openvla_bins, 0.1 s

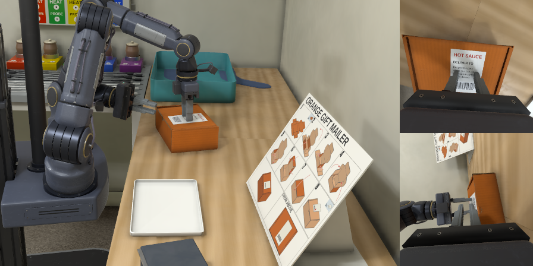R -151 -79 1710, 96 26 -15, -19 91 37, 13. L -41 -58 1737, -1 93 37, 30 36 -88, 36. Base. Camera 677, 3 -93 -37

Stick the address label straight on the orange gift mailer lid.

128 128 128 128 128 128 31 125 125 126 128 128 128 83 128 128 128
